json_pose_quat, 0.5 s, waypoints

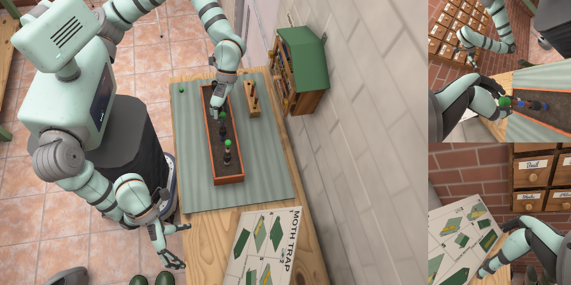R 430 -413 1044, 75 -2 -66, -4 -100 -2, 81, tips 13 -10 103, 18 89 104, 3 90 105. L 493 -6 1050, 23 -13 -96, 42 91 -3, 25, tips 13 -20 104, 20 -58 105, 5 -58 105. Base. Camera 531 -505 1857, -6 44 -90, 99 10 -2
{"right": {"position": [0.430, -0.413, 1.044], "rotation": [0.002, -0.912, 0.023, -0.410], "gripper": 0.081, "thumb": [0.013, -0.010, 0.103], "index": [0.018, 0.089, 0.104], "middle": [0.003, 0.090, 0.105]}, "left": {"position": [0.493, -0.006, 1.050], "rotation": [0.127, 0.209, 0.969, -0.041], "gripper": 0.025, "thumb": [0.013, -0.020, 0.104], "index": [0.020, -0.058, 0.105], "middle": [0.005, -0.058, 0.105]}, "base": [0.000, 0.000, 0.000]}

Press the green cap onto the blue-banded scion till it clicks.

{"right": {"position": [0.430, -0.412, 1.044], "rotation": [0.003, -0.909, 0.024, -0.416]}, "left": {"position": [0.495, -0.006, 1.064], "rotation": [0.066, 0.210, 0.975, -0.022], "gripper": 0.027, "thumb": [0.013, -0.019, 0.104], "index": [0.020, -0.059, 0.105], "middle": [0.005, -0.059, 0.105]}}
